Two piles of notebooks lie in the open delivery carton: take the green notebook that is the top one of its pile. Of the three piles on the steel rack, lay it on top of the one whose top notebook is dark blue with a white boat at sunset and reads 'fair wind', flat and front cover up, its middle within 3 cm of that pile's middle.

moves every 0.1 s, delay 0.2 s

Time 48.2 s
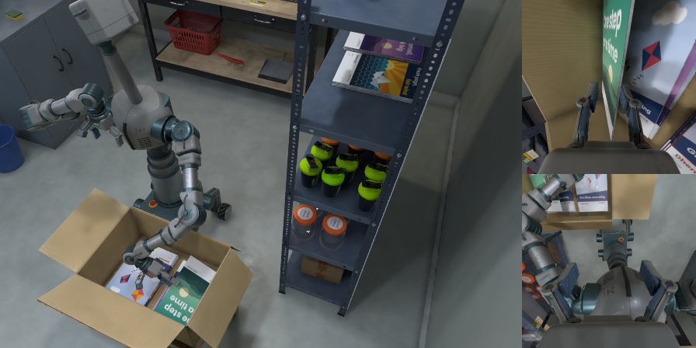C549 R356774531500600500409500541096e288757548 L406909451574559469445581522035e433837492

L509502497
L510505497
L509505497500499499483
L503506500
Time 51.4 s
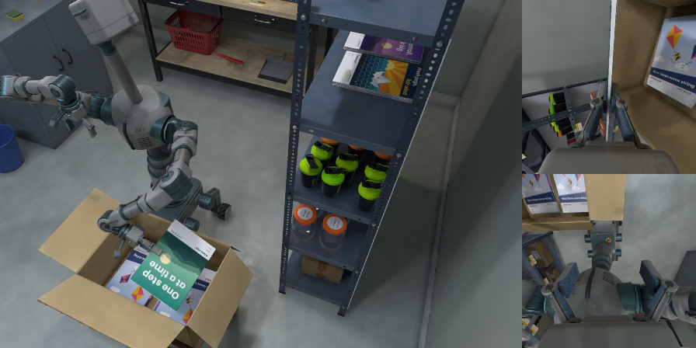C549 R324774546500600500409501541096e258748581 L399843455581546463459589521004e424777487

R472499514 L489450505502513488500e485462517
R478499512 L490455505503514488500e488467517
R485498508 L490458504503514488500e491472516
R493498504 L490460503503514488500e494476515
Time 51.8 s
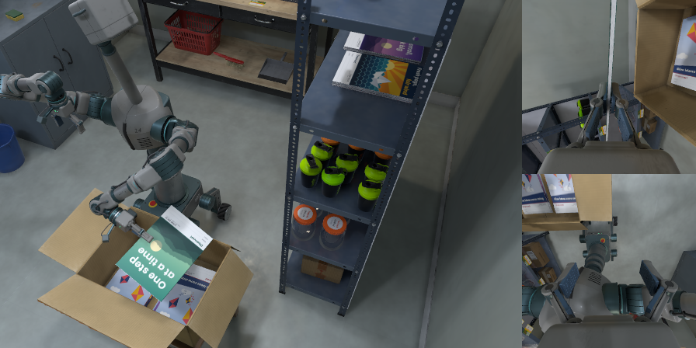C549 R312775551501600500409501541096e250753589 L394822456579534450479593530004e419759494

L490461504503513488500e496478515
L491461504503514488500e499478516
L491460504503514488500e502478517
L490460504503514488500e503479518
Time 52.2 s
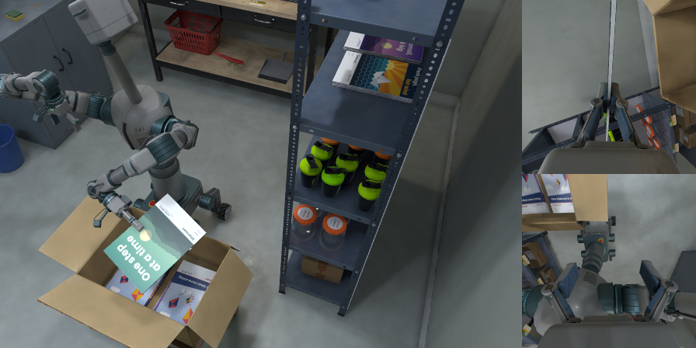C549 R310774552500600500409500541096e249753590 L389804457570523432506592538004e418748502

L490461504503514488500e505480519
L490461504503513488500e508481519
L490461504503513489500e510481520
L490460504503514489500
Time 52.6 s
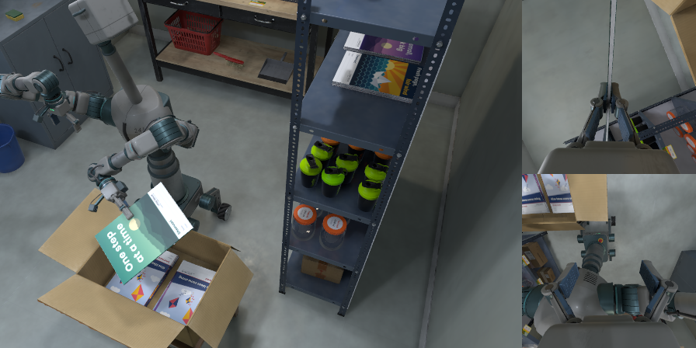C549 R310774552500600500409500541096e249753590 L384787459558516420531587539004e422738511

L491462504502514489500e517490513
L493470504502511491500e517499503
L496479502501507494500e513505496
L499489501500503496500e506505495
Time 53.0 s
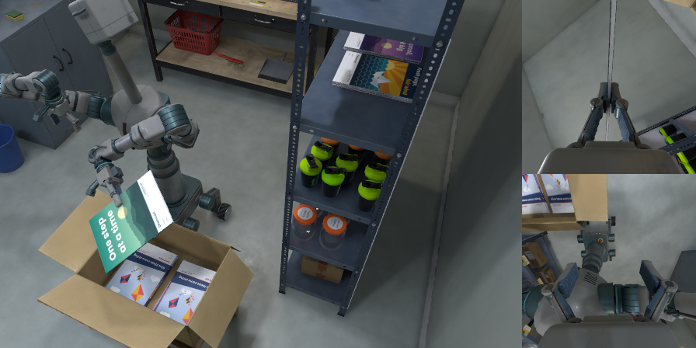C549 R310774552500600500409500541096e249753590 L381774460545513411548580536004e429733517

L500496501
L500498501499500500500
hold
hold
hold
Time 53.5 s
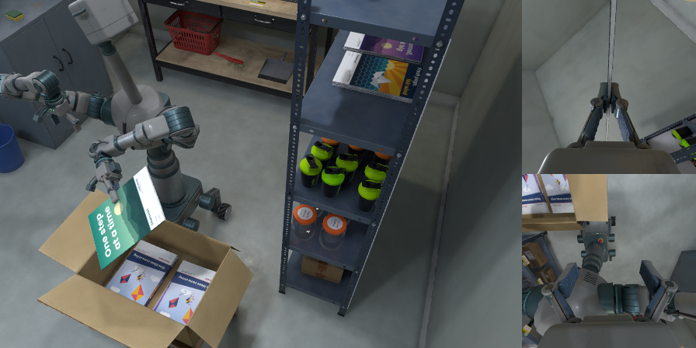C549 R310774552500600500409500541096e249753590 L380772460542512410552578535004e431734516

R501498502
L502499501
R501498502
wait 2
R501498501
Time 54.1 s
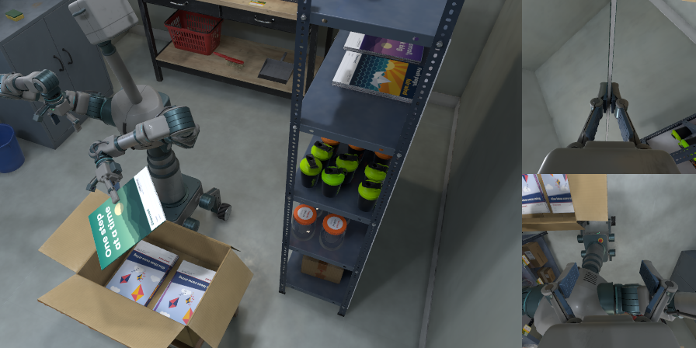C549 R310774552500600500409500541096e249753590 L380772460542512410552578535004e432735516

R501496501e499502495 L501495502499500500500
R501492502e499503490 L501491502e501500494
R501489503499500500500e499502488 L501487503e503500491
R502485502e500498489 L501484502499500500500e502496493
R501481502e502491493 L501480502e502491495
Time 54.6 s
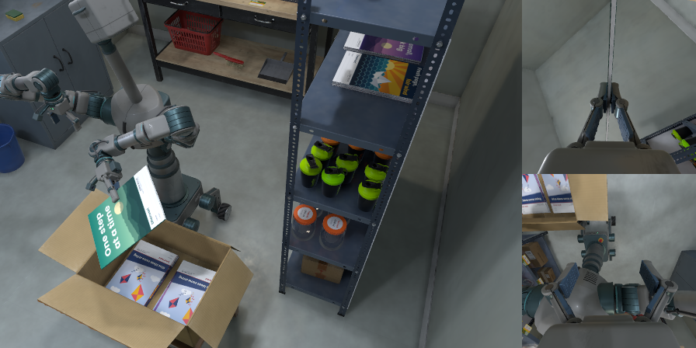C549 R310772552500600499409500541096e249753588 L380770460542512410551578535004e433734515

R501478502e503485497 L501477502e502489495
R501475502e503481500 L501474502e502487496
R501474501e504479502 L501473501e502486497
R500476501e503479502 L501475501e501486498
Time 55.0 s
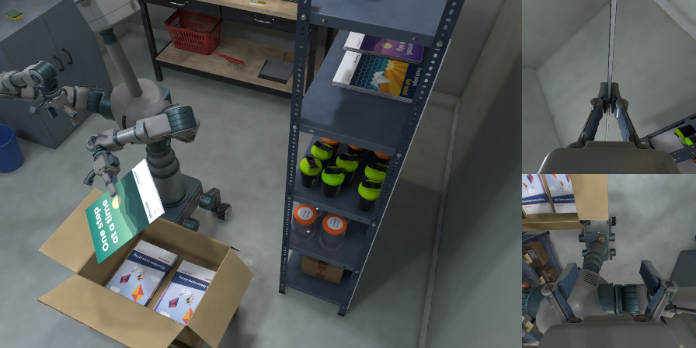C549 R311763553500600499409501541096e250747587 L380761460542511410551579534004e434729514

R500478501e502481502 L501478501e500486498
R501479501e502481502 L500479501e499485498
R501479501e502480502 L500478501e499485498
R501478501e502480502 L500478501e499485498
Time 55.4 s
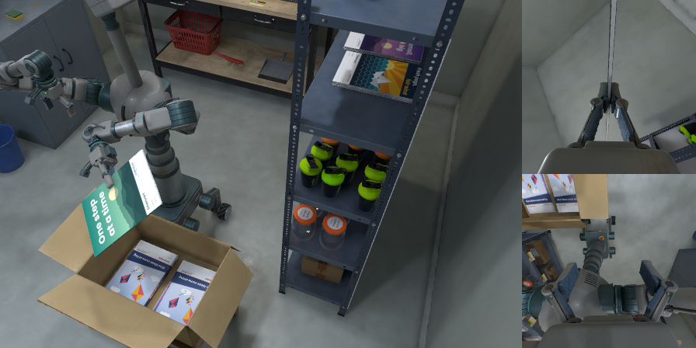C549 R311753553500600499409501541096e251737588 L381751460542511410551579534004e435722513

R500479501e502481502 L501479501e499485498
R500479501e502481501 L501478501e500485498
R500479501e501481501 L500479501e499485498
R501478501e502480501 L500478501e499484498
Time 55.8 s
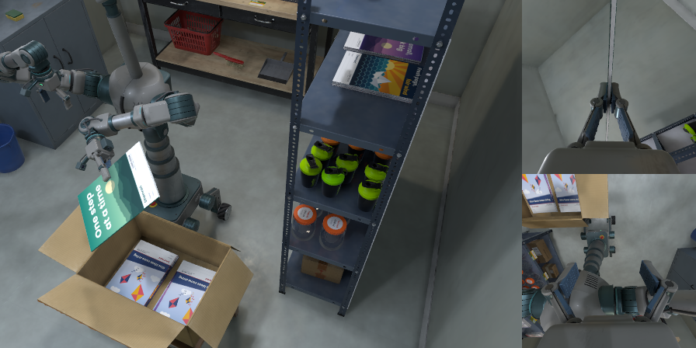C549 R311745553500600499409500541096e252728590 L381742460542511410551579534004e436715513

R501479501e501480501 L500478501e499484498
R500478501e501480501 L501477501e500484498
R500478501e501480501 L501479501e500484498
R500478501e502480500 L501478501e499484498
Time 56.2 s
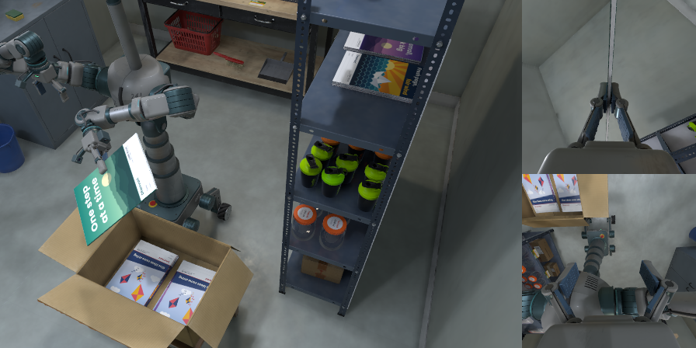C549 R311736553500600499409501541096e253719591 L380733460542511410551579534004e436707512

R501479501e501481500 L500478501e499484498
R501478501e501480500 L500477501e499484498
R500479501e501481500 L500479501e499483498
R500479501e501481500 L501479501e499482499
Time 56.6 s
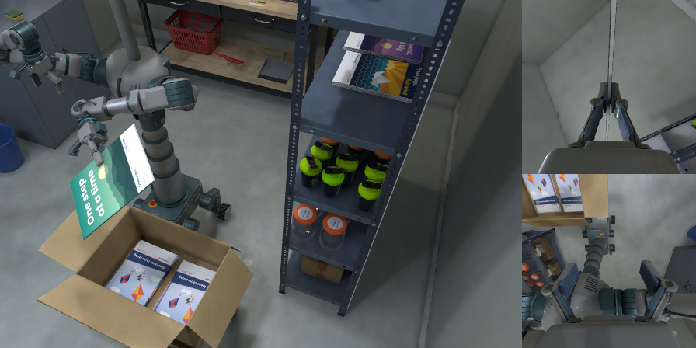C549 R311725552500600499409501541096e253710592 L380723460542511410551579534004e436700512

R500480501e501481500 L500479501e499482499
R500479501e501481499 L500479501e498482499
R500479501e501481499 L500479501e498482499
R501479501e501481499 L501479502e499482499
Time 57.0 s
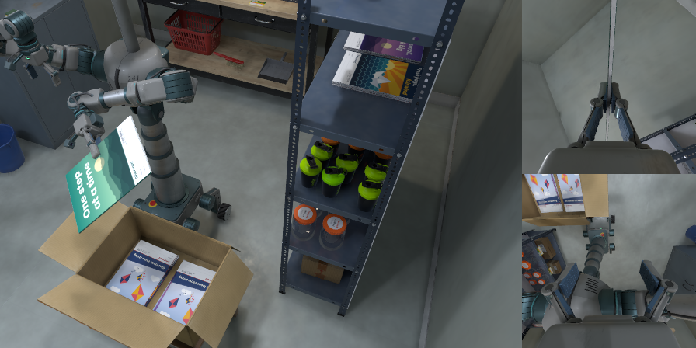C549 R310718552500600499409500541096e253701592 L380715460542511410551579534004e436692512

R501478501e501480499 L501477502e499482499
R501478502e501481499 L501477501e499481499
R500478502e501480499 L500477501500500499500e498481499
R500479501e500481499 L500479501e498481499
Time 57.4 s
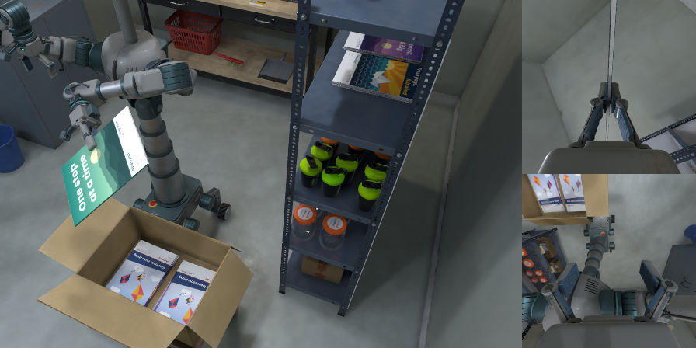C549 R311708552500600499409501541096e254692592 L380705460542511410551579534004e436683512

R500479501e500481499 L500479501e498481499
R501480501e500481499 L500480502e498481499
R501482502e499482499 L501482502e498482498
R500486502e499485499 L501485502e498484498
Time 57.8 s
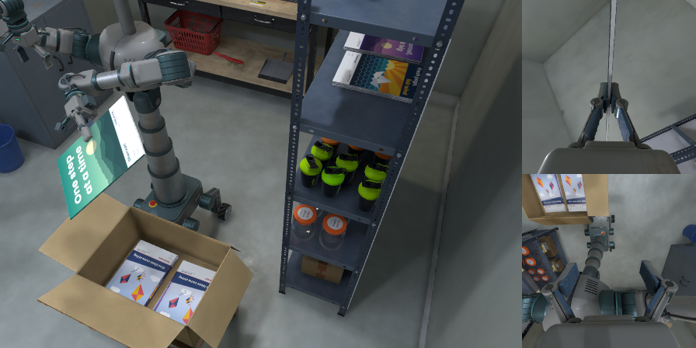C549 R310700552500600499409501541096e254683593 L380698460542512410552578534004e436675512

R500489502e499489499 L501488501e498489498
R501493501501500500500e500495498 L500493501e498495499
R501496501
hold
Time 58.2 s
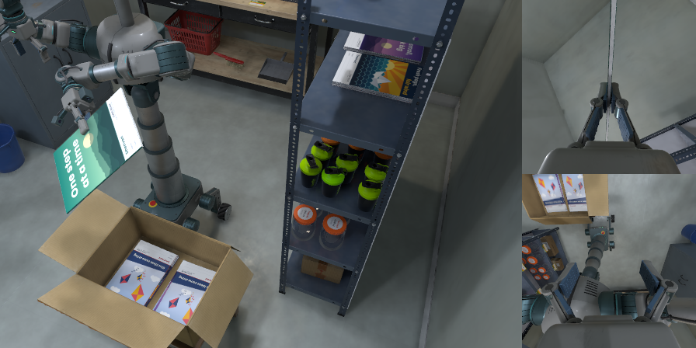C549 R310695552500600499409500541096e253678593 L380693460542512410552578534004e436669511

hold
hold
B499500501
B493500506
B485500515
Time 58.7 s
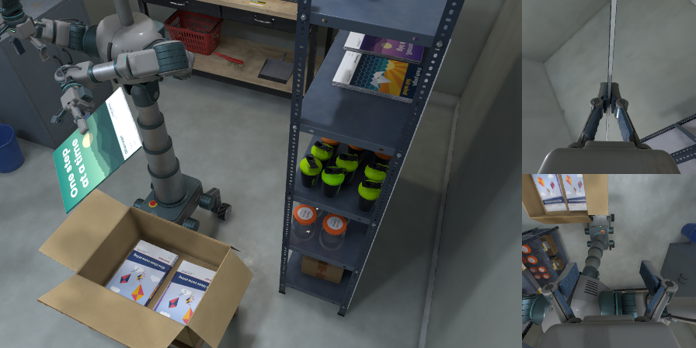C549 R310695552500600500409500541096e253678593 L380692460542512410552578534004e436669512

B476500523
B467499531
B459499538
B451498545
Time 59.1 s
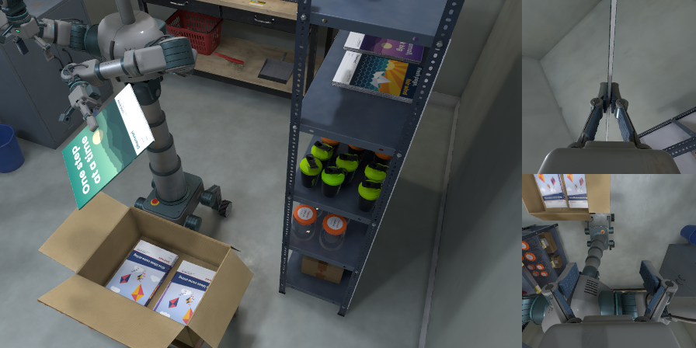C549 R316695555500600500407500536096e258678594 L390693467547512413550578537004e446669525

B445497551
B440497556
B436497560
B432496563
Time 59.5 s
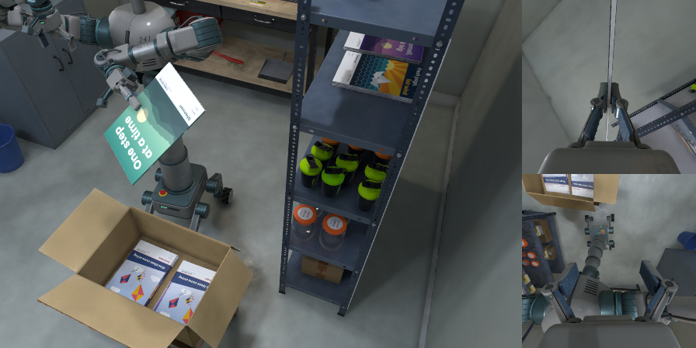C549 R333695569500600500403500523096e270678598 L419693491559512420544578544004e466669559

B431495564
B431496565
B431496565
B434496562
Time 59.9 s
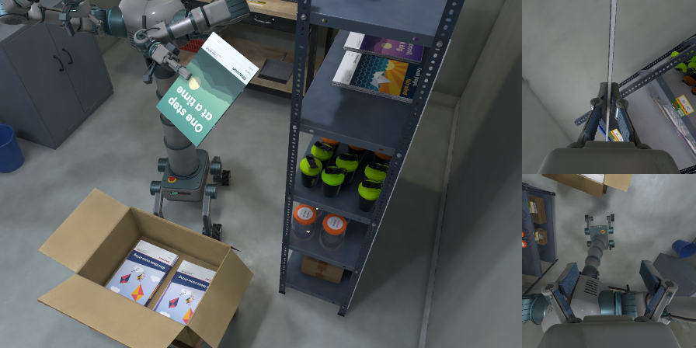C549 R351694590500600500400500504096e283678607 L450692531573512433535578551004e483669606

B437496559
B441497555
B447498550
B453498544
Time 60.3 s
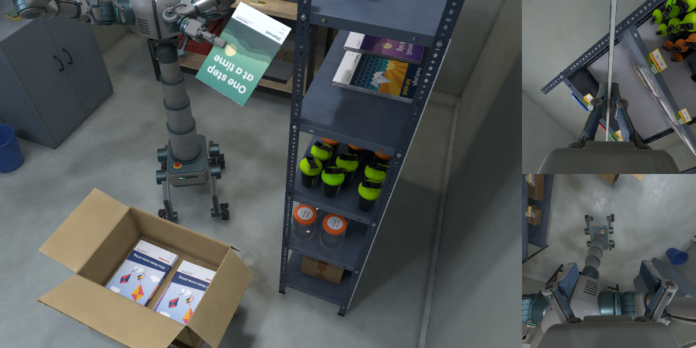C549 R363694613500600500401500485096e293678616 L472692573584512447525578557004e490669651

B460499537
B468499530
B477499521
B487500513
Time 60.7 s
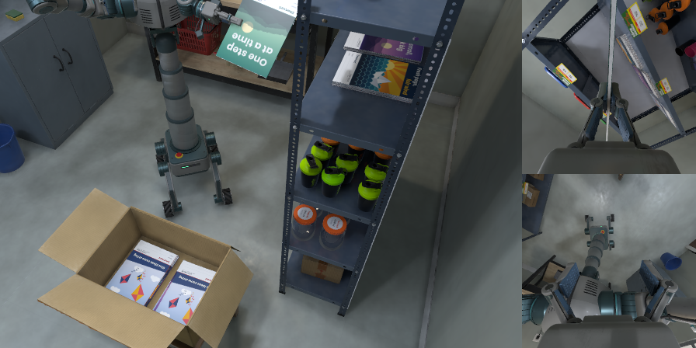C549 R369694630500600500404500472096e300678624 L482692605590511459517578560004e491669682

hold
B505506501
L500499499 B514515500
B522526499
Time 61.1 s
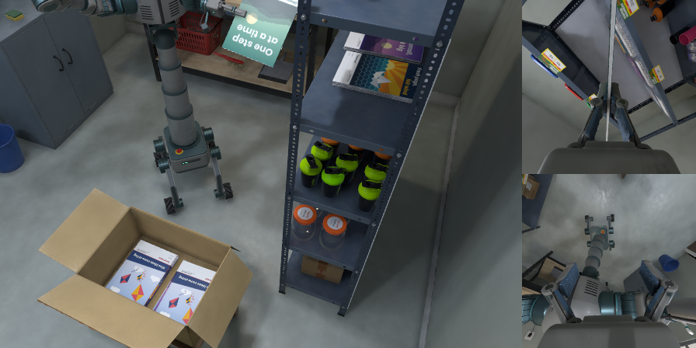C549 R371694634500600500405500469096e302678624 L484692612592511462515578560004e492669687

B530535499
B535541500
B539545501
B541546501
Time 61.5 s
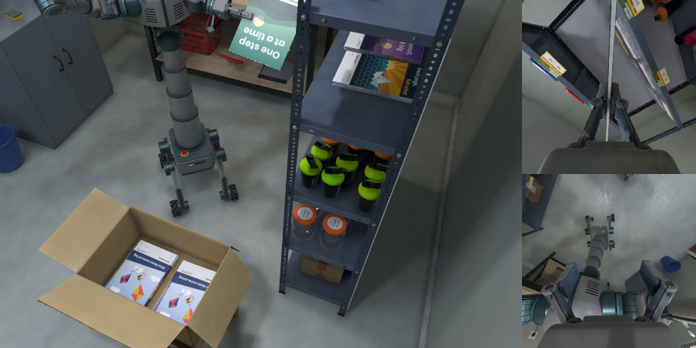C549 R387695625501600500405501469096e321677617 L501692604592511462516578561004e510670682

B540545500
B536540500
B531535500
B525527500
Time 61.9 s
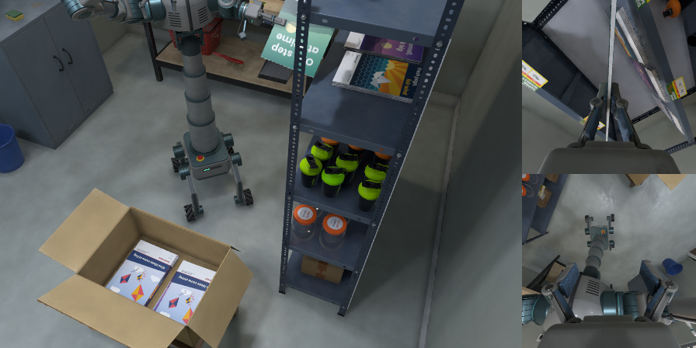C549 R413695617499600500405499469096e344678607 L527693596592512462515578560004e533669671

B517518500
B508509501
hold
hold
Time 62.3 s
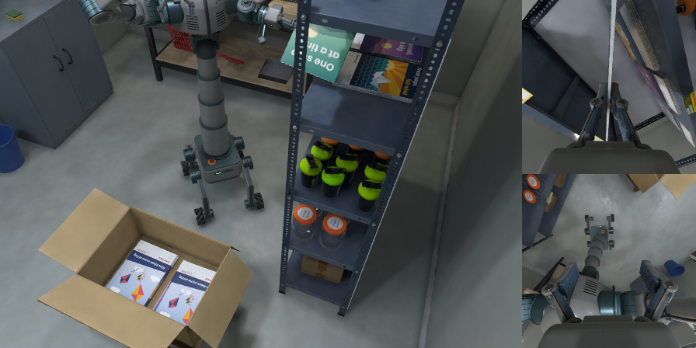C549 R425695611500600500405500469096e352679603 L539693590592512462515578561004e543669665

hold
hold
hold
hold
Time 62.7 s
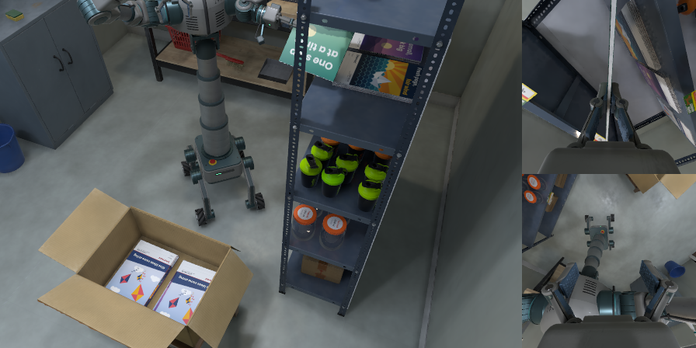C549 R422695611501600500405501469096e353679603 L536692590592511462516578560004e543669665

hold
hold
hold
L510500498496499502500e501498504
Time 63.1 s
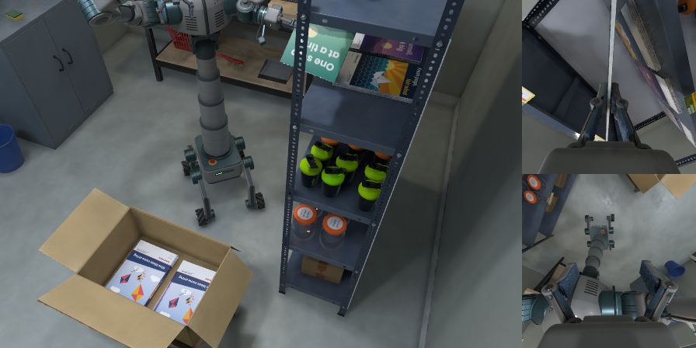C549 R424695611500600500405500469096e354678603 L538692590592512462515578561004e544669666

L523502493492498505500e505500507
L533503490489498507500e513508507
L538504489487498508500e517514506
L540504490486497508500
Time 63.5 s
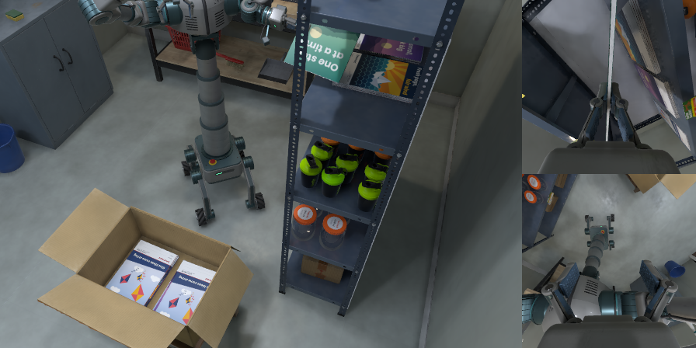C549 R423695611500600500405500469096e354678603 L544693588592514463509583554004e547670669

L540504490486497508500
L540505489486498508500
L542507488486498508500
L543510488487497509500
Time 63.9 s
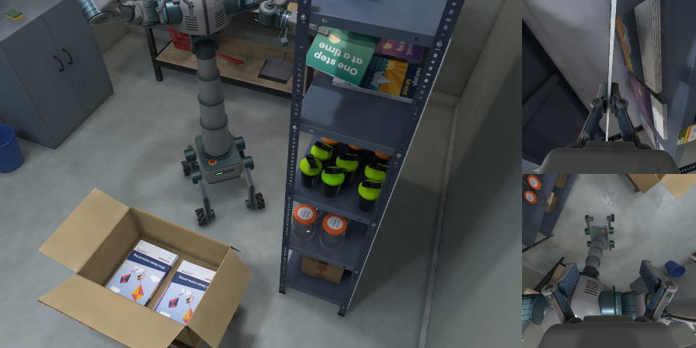C549 R424695611500600500405500469096e354678603 L562696582591519464495593537004e554677672

L543513488488497509500
L541517488490498507500
L539519489492498506500
L529515492494499505500
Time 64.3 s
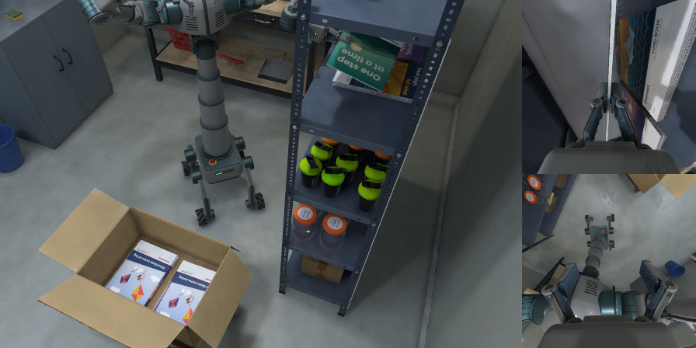C549 R424695611500600500405500469096e354678603 L581702576590525464480596518004e559686672

L518510495496499503500
L507508498
L500507500
L497504501
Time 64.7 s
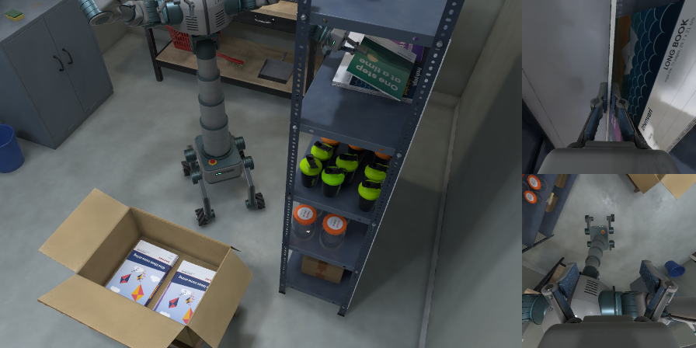C549 R424695611500600500405500469096e354678603 L593709572589529464473596511004e561691671

R498499501
L498498501500500501500
hold
hold
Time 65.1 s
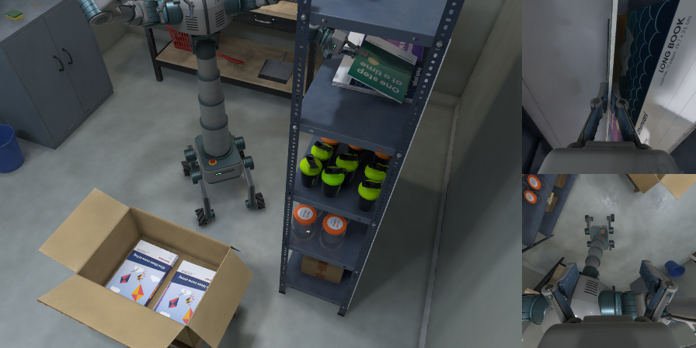C549 R424695611500600500405500469096e354678603 L593711572589529464474596511004e561691671

hold
hold
L497497501
hold
L497497501
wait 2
L498497501500500502512
